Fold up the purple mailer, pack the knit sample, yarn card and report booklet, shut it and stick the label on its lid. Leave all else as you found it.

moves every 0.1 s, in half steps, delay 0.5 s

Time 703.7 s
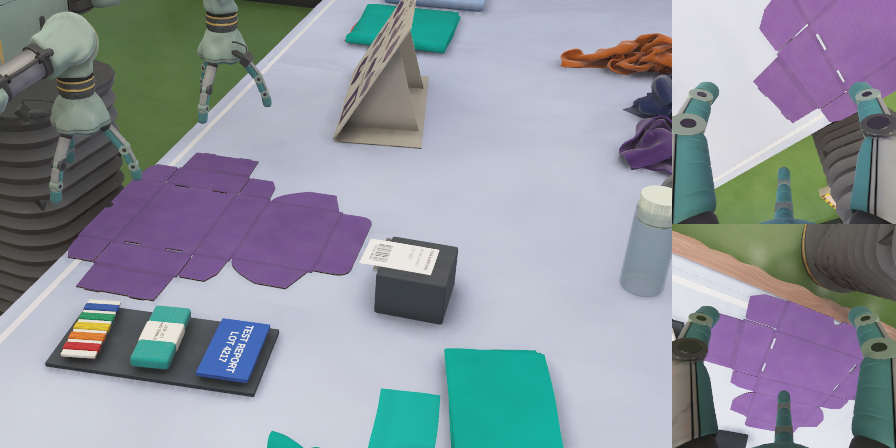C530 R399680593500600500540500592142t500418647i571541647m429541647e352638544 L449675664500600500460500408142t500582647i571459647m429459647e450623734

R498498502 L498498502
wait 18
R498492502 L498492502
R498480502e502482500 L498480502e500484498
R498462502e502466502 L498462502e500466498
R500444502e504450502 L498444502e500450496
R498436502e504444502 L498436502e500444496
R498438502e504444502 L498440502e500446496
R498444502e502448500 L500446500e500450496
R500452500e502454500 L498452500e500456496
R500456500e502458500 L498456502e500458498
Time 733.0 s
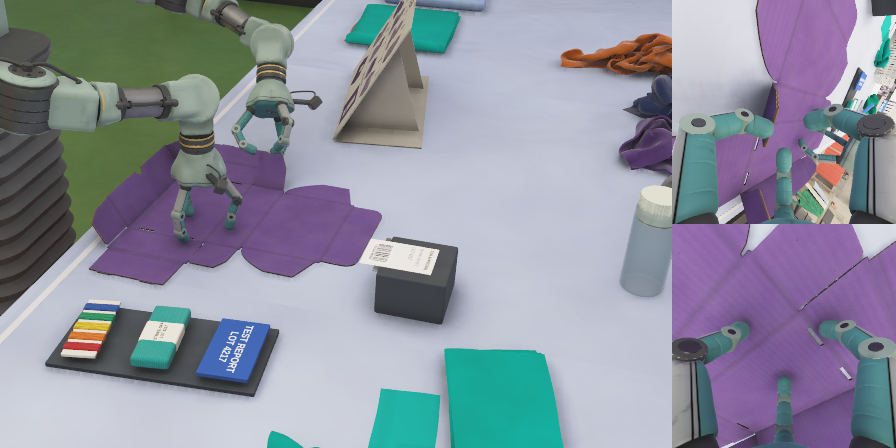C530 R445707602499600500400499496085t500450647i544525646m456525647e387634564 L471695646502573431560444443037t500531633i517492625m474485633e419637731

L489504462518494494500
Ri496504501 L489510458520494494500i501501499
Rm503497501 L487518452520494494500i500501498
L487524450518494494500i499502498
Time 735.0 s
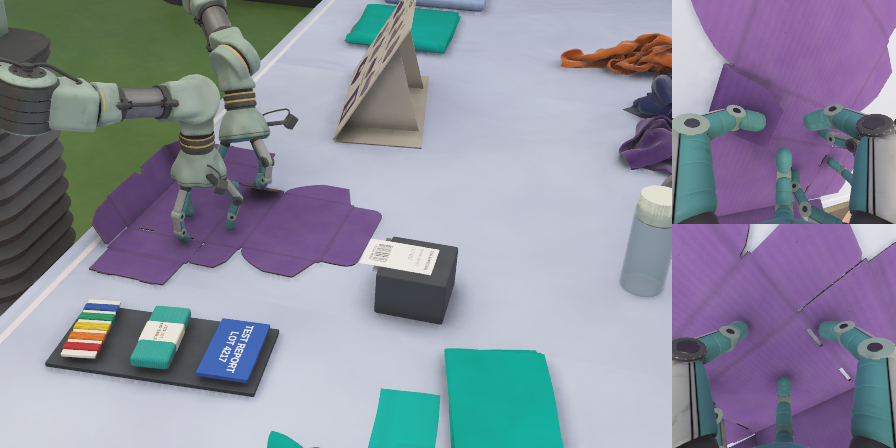C530 R445707602499600500400499495086t500449647i544525646m456525646e387634564 L466699628515590460562460432045t500531633i526485632m474485633e424624710

hold
hold
L500500500
hold
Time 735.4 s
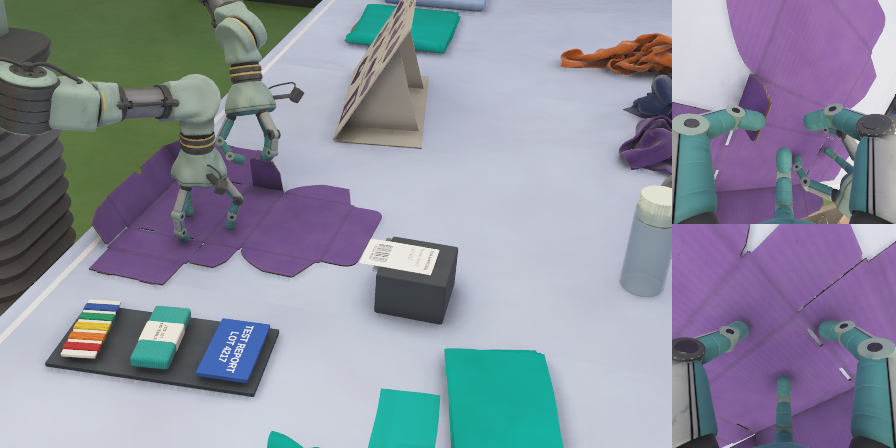C530 R445707602499600500400499495085t500449646i544525646m456526646e388634564 L468690635515590460562459433045t500531633i526485633m474485633e423619717

Rm505497502
R492534496t500504500i495501501m506496501 L496498496502496502500
R492520496t500512494i489495494m511493494 L476490488508472512500
R492504496i489494494m511494494 L452480475514448526500
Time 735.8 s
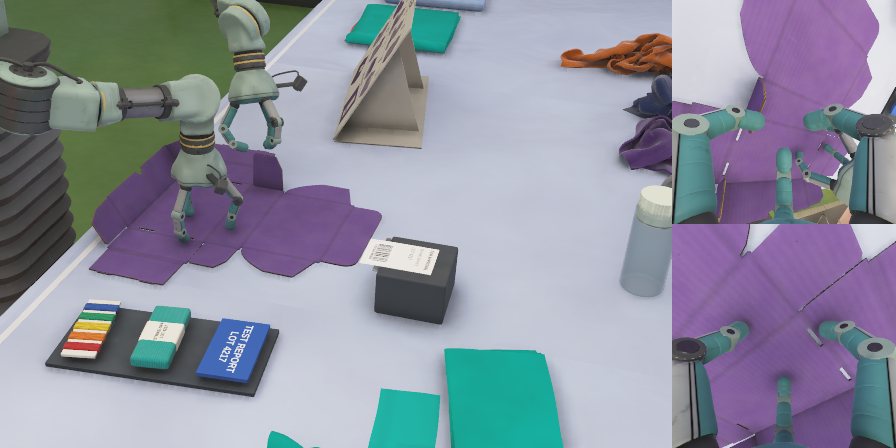C530 R445707602499600500400499495085t500449646i544525647m456526646e388634564 L469688638515590460562460432045t500531633i526485633m474485633e423618718

R492484496t500512492i489495494m511494494 L429482467517428532500
R490460498500500496500t500507493i494496494m507497494 L413492465519422532500
R464442503500494492500i495497494m505497494 L402512470524418528500
R434436509498486490500i496497494m504497494 L402532480524418526500
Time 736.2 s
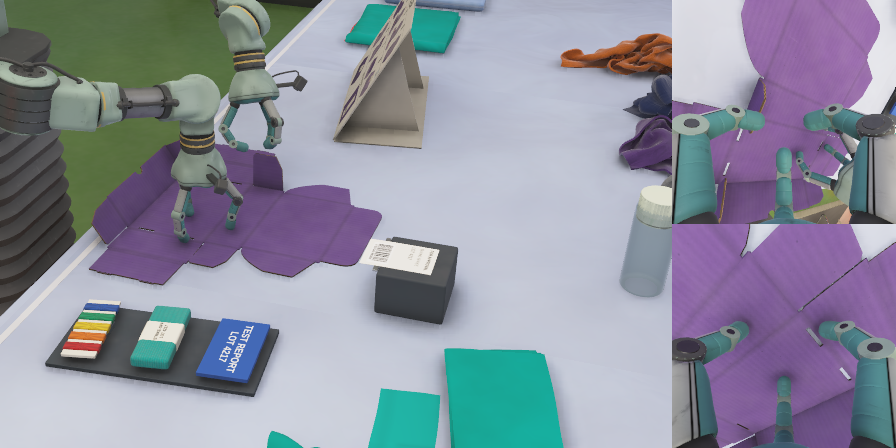C530 R445707602499600500400499495085t500450646i544525646m456526646e387634564 L469688638515591460563460433045t500531633i526485633m474485633e423617718

R402436510494476486500i496498495m504498495 L414562493524418522500
R384438506490470482500t500501499e457466427 L430584507522424518500
R370446498488464478500t500502498 L458594521520440512500e501550458
R364454492486460476500t500503498 L480586528514460506500e500552476
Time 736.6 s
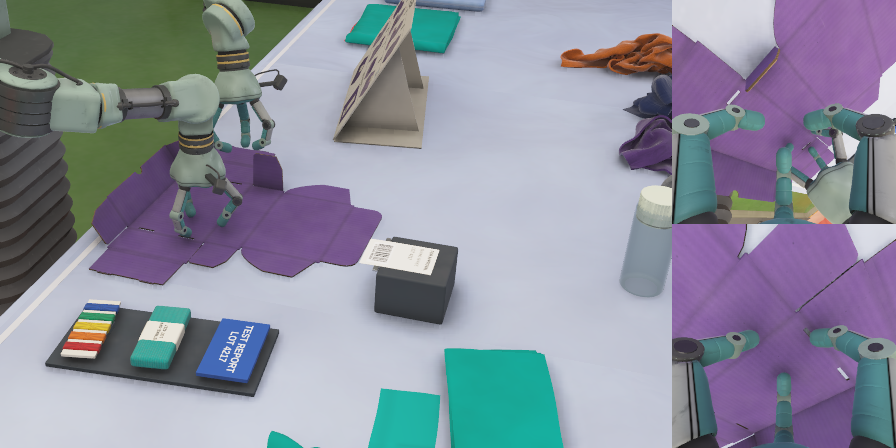C530 R444705601500600500400500496057t500465637i532519639m468519639e386630560 L457687633511596476591481463045t500531633i527485633m474485633e423610708

R360466482482454474500t500504500i495497497m506496497 L494570522508478502500e498544488
R364484474476450472500t500511497i485491492m515491492 L496556514e498540494
R397516464470446470500t500501499i500499500m500499500 L498534504
R441550461468446471500i504502502m495503502e482502480 L500524500
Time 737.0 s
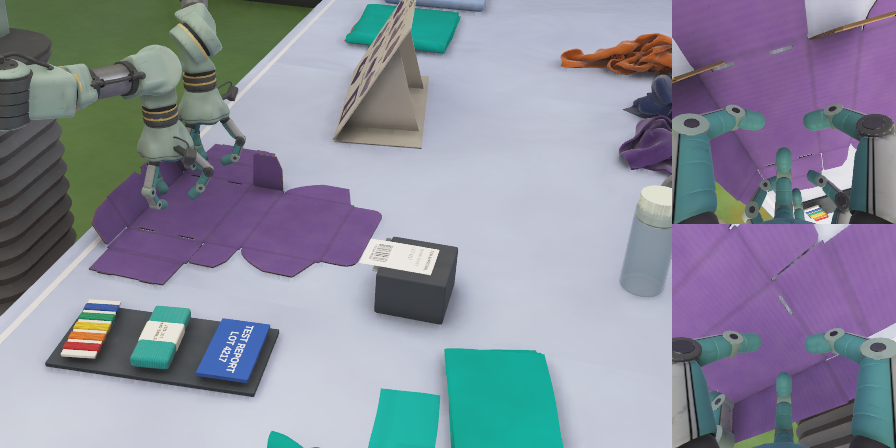C530 R427694602510599497402510481049t500466635i527516633m473516633e378624547 L442698632505600494599496509045t500531633i527485633m474485633e423615699

R491568466474458478500m491505505e506486506 L498522500
R526564476484474486500e529454534 L500526502i500499501
R534540487492488494500e531448537 Li500498503m498499502
hold
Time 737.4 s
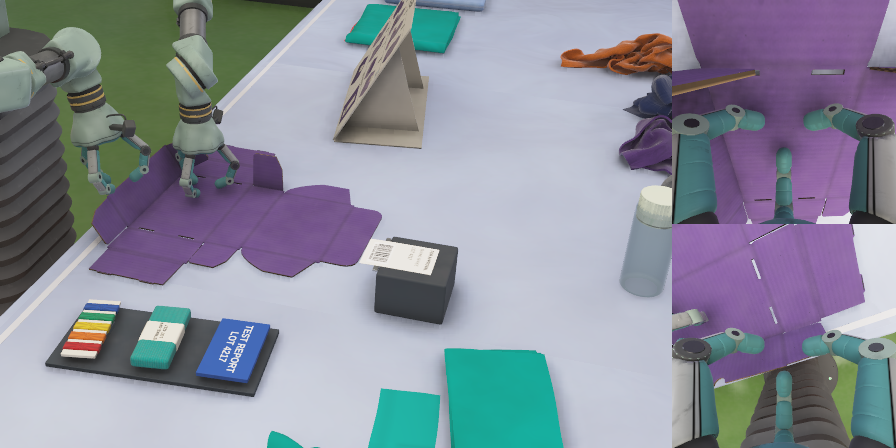C530 R404688598530595491415522453031t500473633i519511629m481511628e370618537 L441711636504600499597497523045t500531633i527485633m474485633e423621698

Lm498499503
Lt500501502i500498505m498499504
Lt500502502m497500504
Li500498506
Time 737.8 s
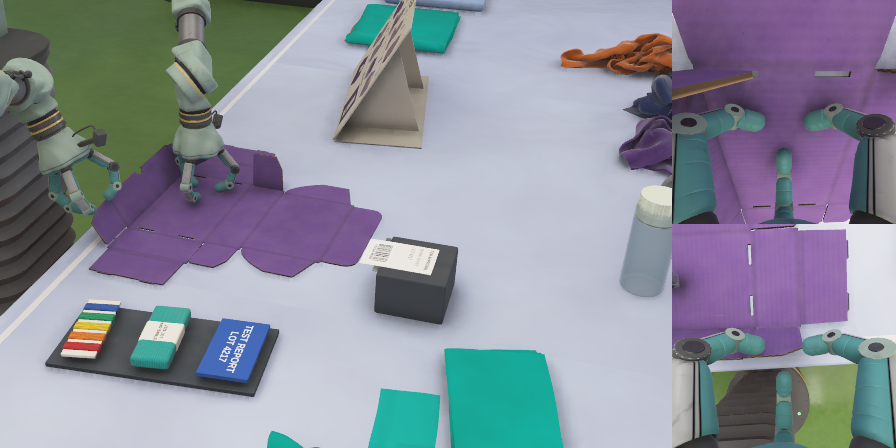C530 R403699592545588487432524431045t500469632i526515632m474515633e373612540 L441712635504600499597497523045t500530632i527485630m474485631e423622697

L498524502m497499505
R502500502 Li500498506m496499505
R504500502 Lt500502502
Li500497507
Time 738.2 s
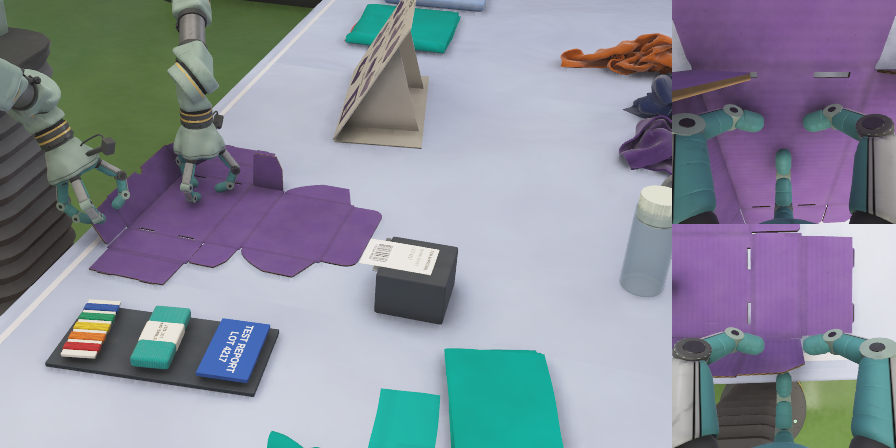C530 R404701592545588486432524430045t500469632i526515632m473515633e373612541 L441712636503600499597497523045t500530632i527485630m474484631e423622697

Lt500502502m495499505
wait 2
R508500502 Lt500503501
R516498502 Li501496507m494498505
R526494496
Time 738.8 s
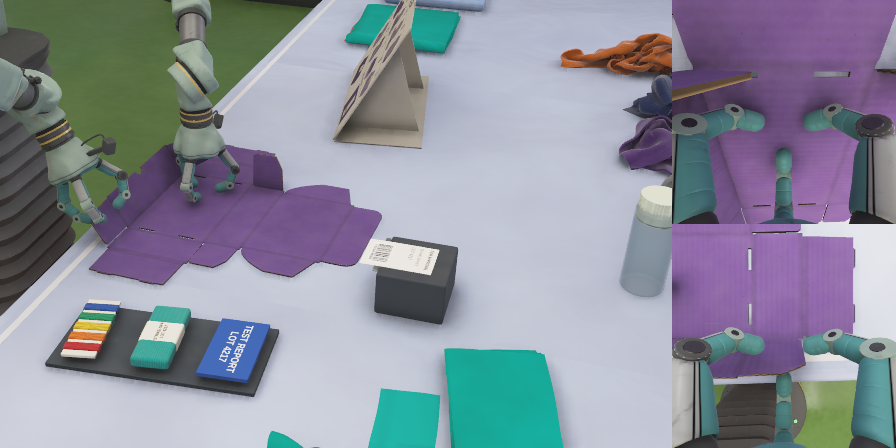C530 R404701592545588486432524430045t500469632i526515632m473515633e374612541 L441711636503600499597497523045t500530633i527485631m474485632e423622697

R532490487502500498500 Li501495507
R536488481504500498500 Lt500501501
R536490477506500500500 Lm493498505
R548496479516502506500 Li502495507
R560504481528504512500m501500499
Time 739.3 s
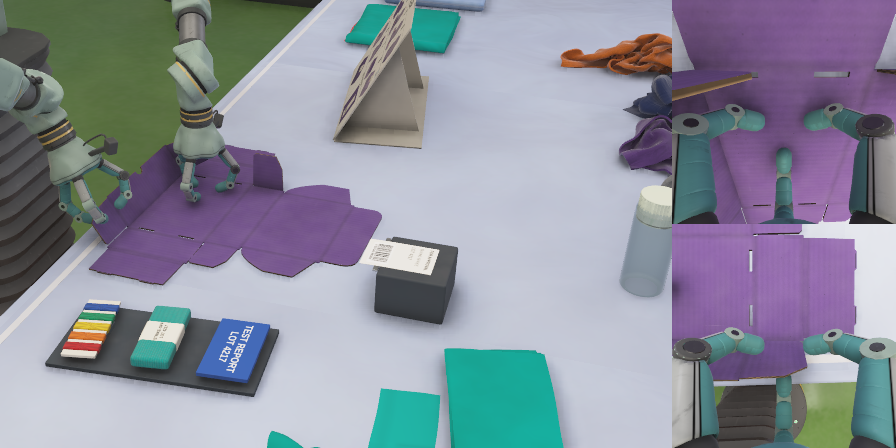C530 R406701592545588486432523430045t500469632i526515632m473515633e374612541 L441711636503600499597497523046t500532633i527485632m474485632e423622697

R568512489538510523500 Lt500499500
R566516497543518531500
R556518511545528541500 Li503495507
R544518517543534549500 Lm492498505
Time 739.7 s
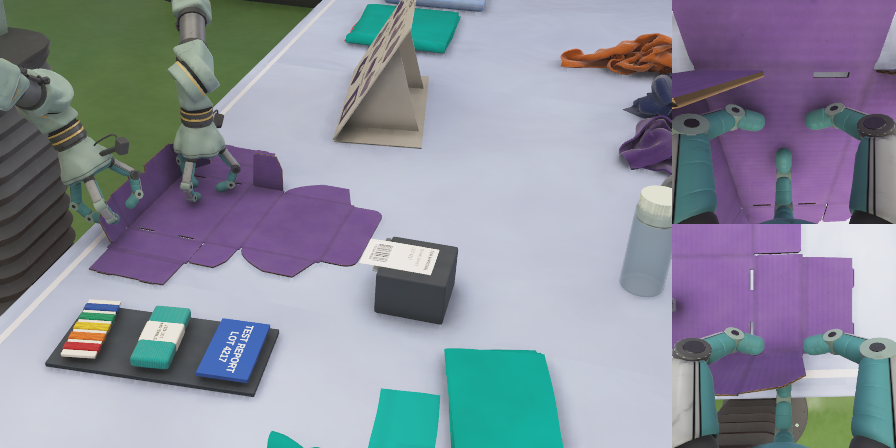C530 R412699589545589488432525431046t500469632i526515632m472516633e370611537 L441711636503600499597497523046t500532633i526485632m474485632e423622697

R530514524535538553500 Li503494507
R520508526523538550500m501498500
R512500530503538542500 Lt500500499i504494507
R507494536485534532500
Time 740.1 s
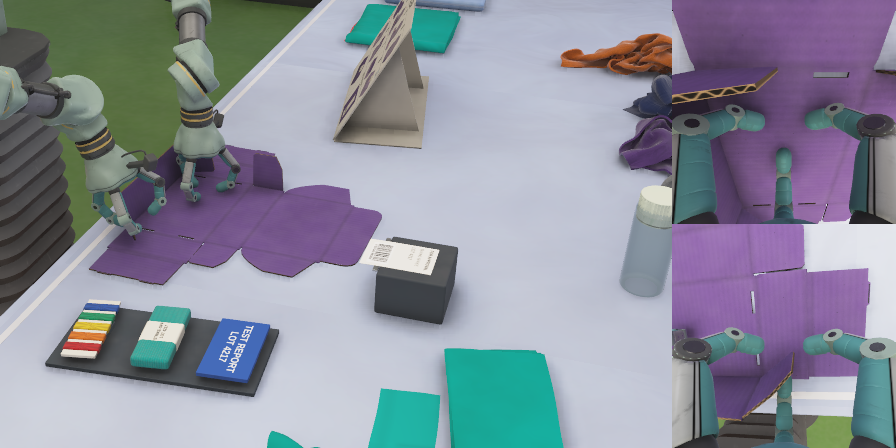C530 R423702588531595506423529443046t500469632i526515632m473517632e368615534 L441711636503600499597497523046t500532633i526485632m474484632e423622697

R501494546474522516500 Lm491498505
R497496552470510504500m499499500e549466573
R489502552474502496500
R485506548480500494500
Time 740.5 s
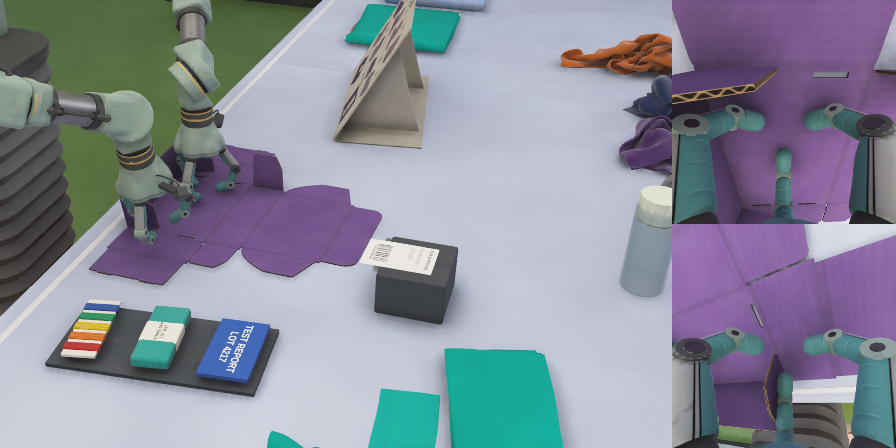C530 R428704592505598521406512467045t500469632i526515632m474516632e375619542 L441711636503600499597498523046t500531633i526485632m474484632e423622697

R481508540m498500501 Li505494507m490499505
R482510530496500496500
R486508518
R490506510 Li506494507
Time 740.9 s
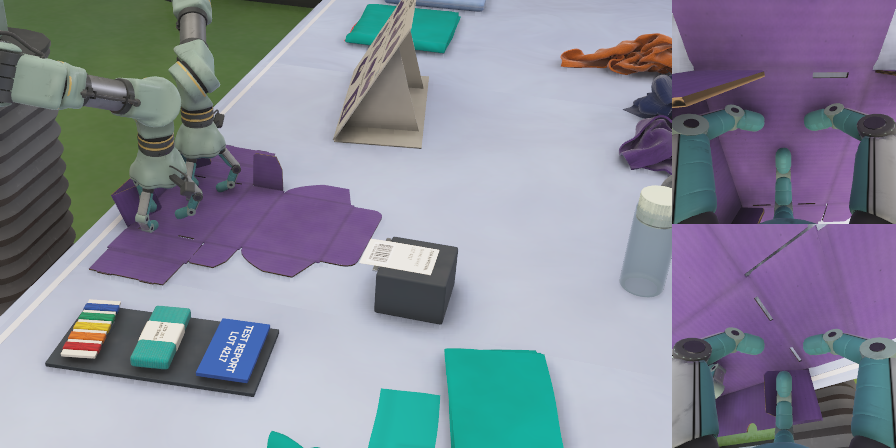C530 R428703600497600507402499478044t500469632i526515632m474515632e383614554 L441711636503600499597498522046t500531632i526484632m474484632e423622697

R496502506m499501500
R498498500502500502500
R506490480510500504500
R515482458522500508500m499501500 Li507494507
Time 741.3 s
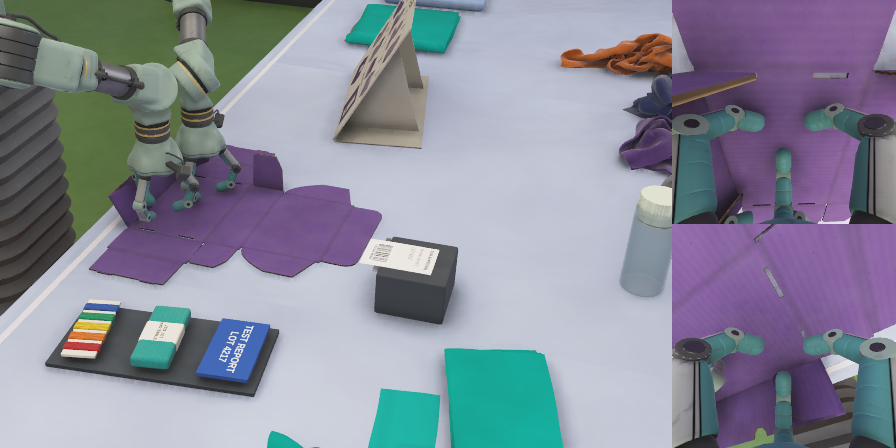C530 R425705606500600500402500478045t500469632i526515632m473514633e385613558 L441711636503600499597498522046t500531632i526484632m474484632e423622697

R521476442530500508500m499501500 Lm489499504
R519474440530500508500 L496528500500500498500
R507468444522500500500m500501500
R495462452512502494500m501500500 Li507494507
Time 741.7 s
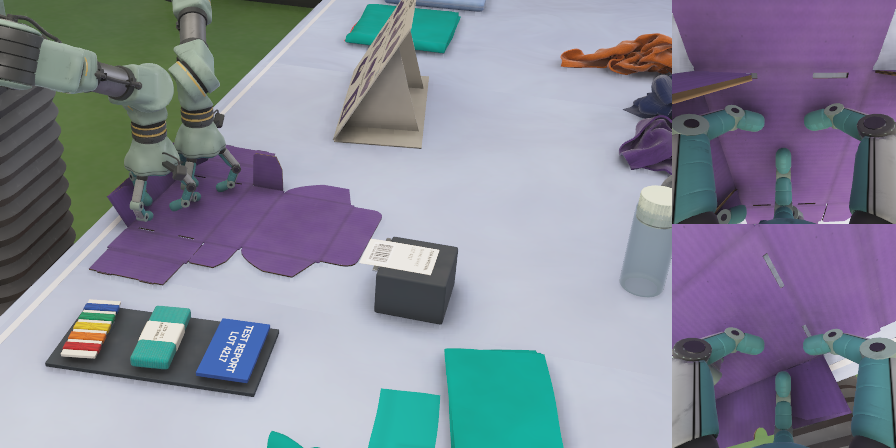C530 R424705607500600501402500478045t500469632i526515632m473515633e385614557 L441711636503600499597498522046t500531632i526484632m474484632e423622697

R487456456504502488500 Li508494507m489499505
R489456458500502486500
R511464450498506486500
R539478443494512484500
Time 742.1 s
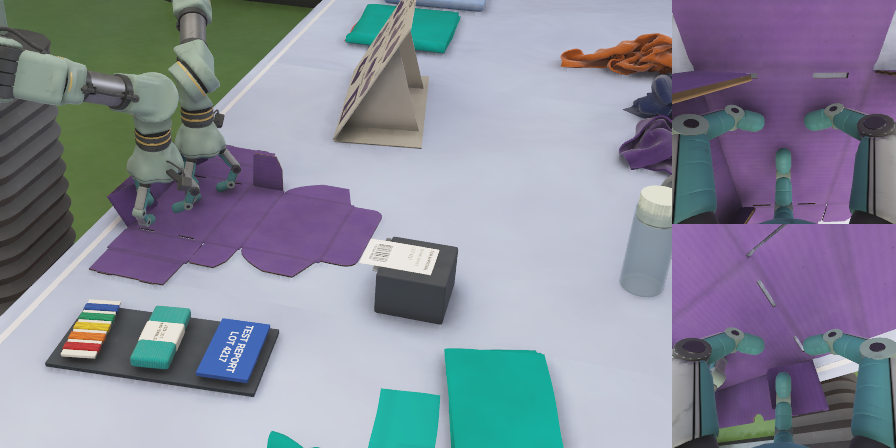C530 R427701598495598517402499478046t500469632i526515632m472515633e378616546 L441711636503600499597498522046t500531632i526484632m473484632e423622697

R575500437492516484500 Li508494508m490499505
R597522440490518482500 Li509493508
R603546454492518482500
R593560468492516482500
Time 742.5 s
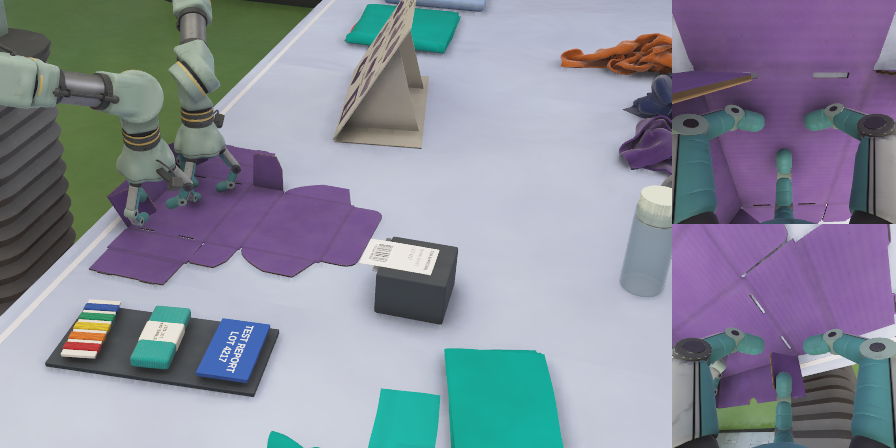C530 R425694590502598520402507479045t500469632i526515632m473515633e371611538 L441711636503600499597498522046t500531632i526485632m473485632e423622697

R568564485494512486500
R542560497496510490500
R520540504 Li509493508
hold
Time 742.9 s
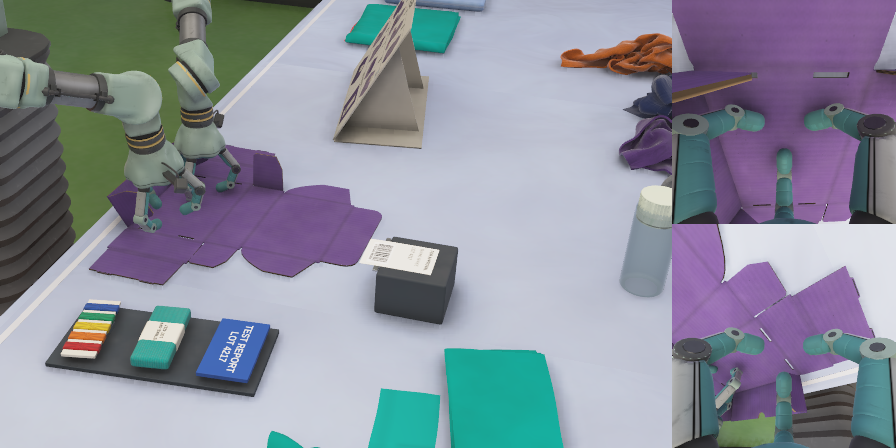C530 R439694579514598516402516488045t500469632i526515632m473515633e373614540 L441711636503600499597498522046t500531632i527485632m473485632e423622697

Lm490498506
R500500500 Li510493508
hold
hold
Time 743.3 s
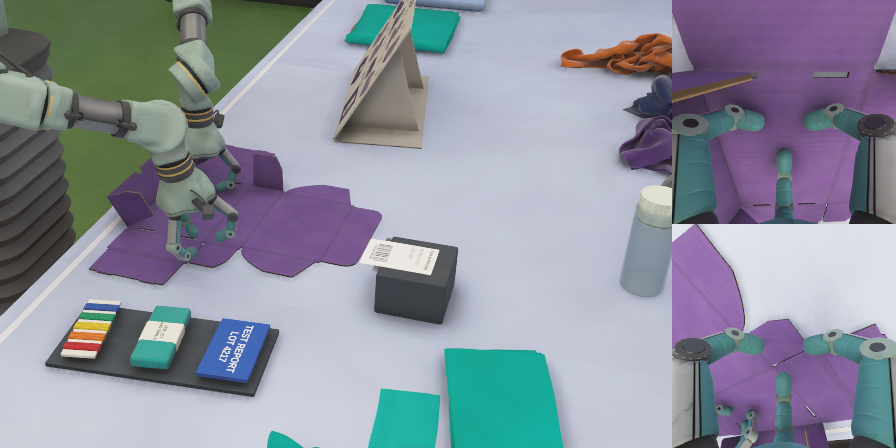C530 R450705576522597511403523495045t500469632i526515632m473515633e377623545 L441711636502600499597498522046t500531632i527485632m473485632e423622697

Li510492509
hold
R500500500
hold
hold
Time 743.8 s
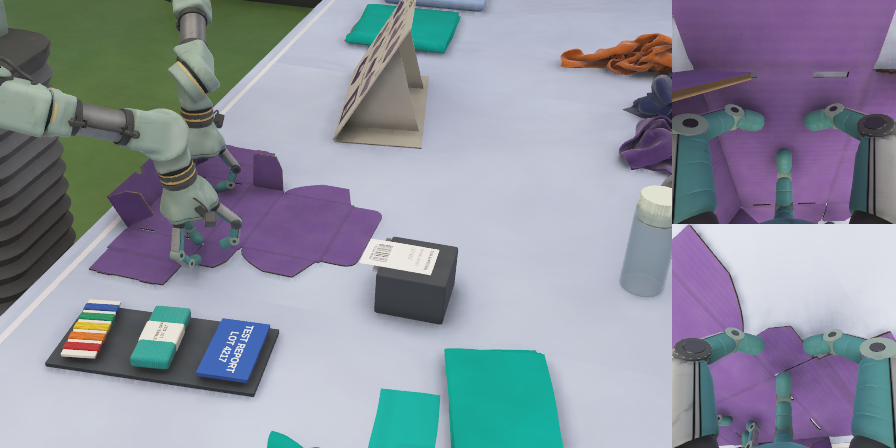C530 R451707576523597511403524496045t500469632i526515632m473515633e377623545 L441711636503600499597498522046t500531632i527485632m473485633e423622697

R502508502
R504518504
R504520504
R502516504
R502508508 Li511492508
R504502512 Lm489498505
R506500516
R506498514502498498500i501501501
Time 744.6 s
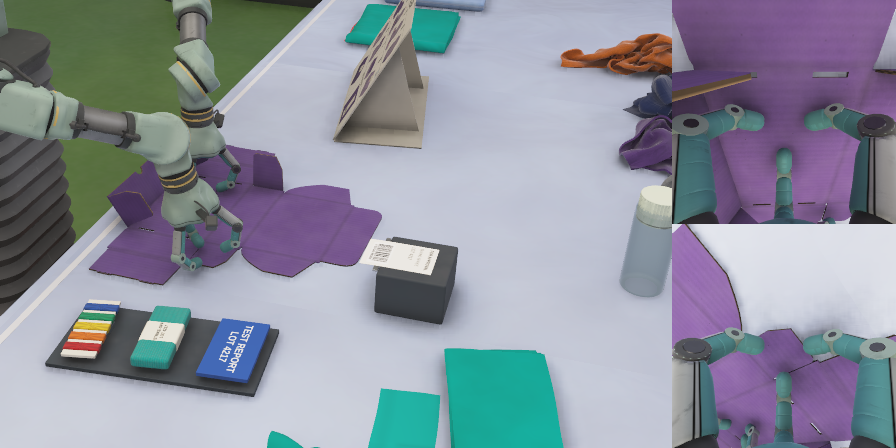C530 R451709577523597511403524496045t500469632i526515632m473515633e378625546 L441711636503600499597498522046t500531632i527484632m473485633e423622697

R502494510516496490500
R498486506530492482500i497499500
R492478500544484473500i495497500
R490472500553476465500i494497499 Lm489497505
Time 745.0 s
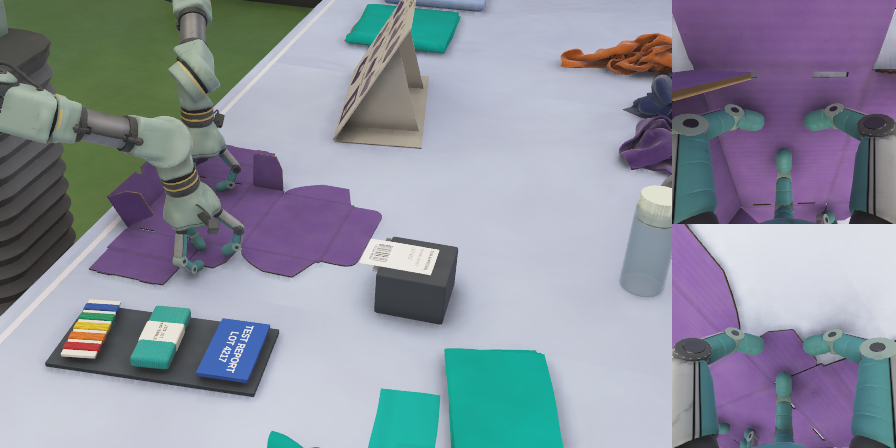C530 R452710578523597511403524496046t500469632i528516632m473515633e378626547 L441711636503600499597498522046t500531632i527484632m473485633e423622697

R490466500555472459500i493496498
R492462502551470457500i491496498
R494460508541472461500i491496498
R500462516531474468500i491496498 Li510491508
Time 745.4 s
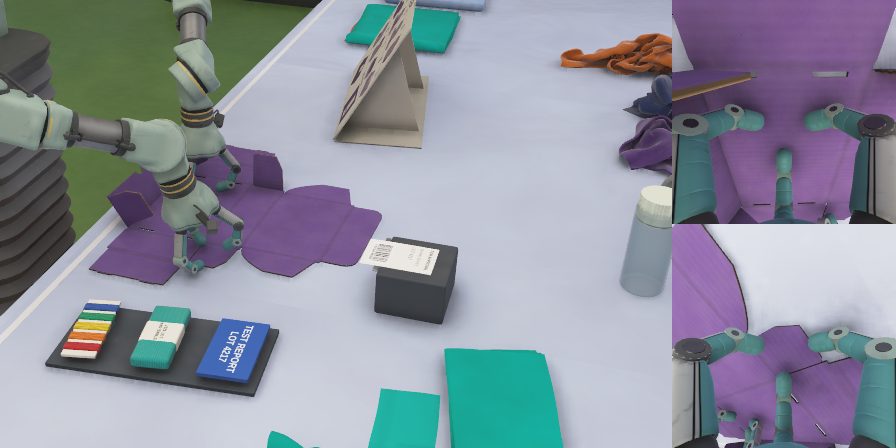C530 R452708579530592525405532495049t500469632i532518634m473515633e373629540 L441711635503600499597498522046t500531632i527484632m473485633e423622697

R509470536508484490500i493496498
R517482550488494508500
R519484554476502514500i498499500
R515488544474506512500i499500500
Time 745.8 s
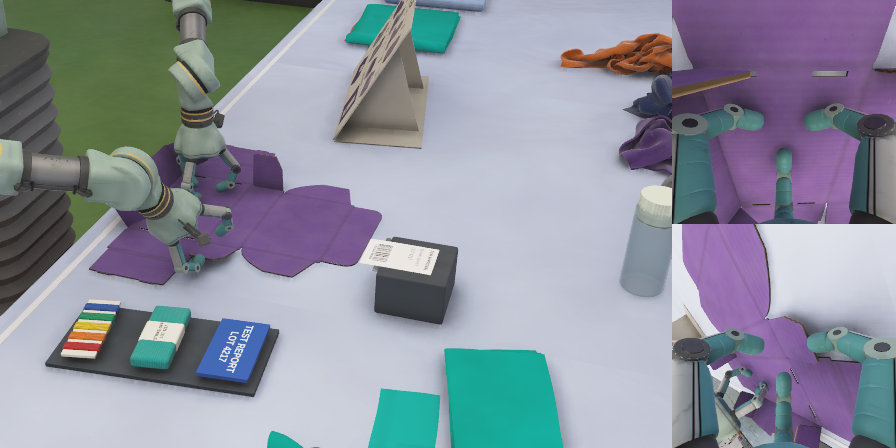C530 R450701579543571556417556493047t500469632i529517633m473515633e359641531 L441711635503600499597498522047t500531632i528484632m473485633e423622697

R511488536476508510500i501500501
R511490534478508508500i501501501
R513494536478506508500i502501501e545454537
R513498536480506506500i502501501 Li511492509m490498505
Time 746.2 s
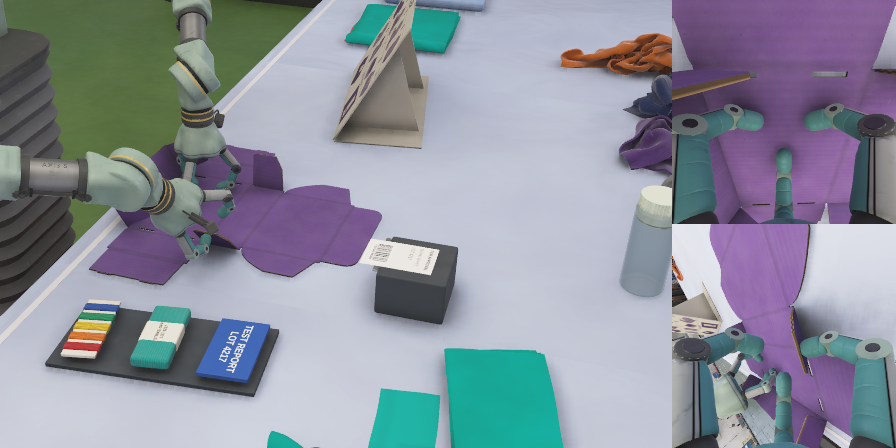C530 R452697586540571558419557487043t500469632i523513631m473515633e363638533 L441711636502600499597498523047t500531632i527484632m473484633e423622697

R513500534480506506500i502501501
R511504534482506506500i502501500 Li511493508
R513510542480506506500i502500500
R515518548480506506500 L496528502
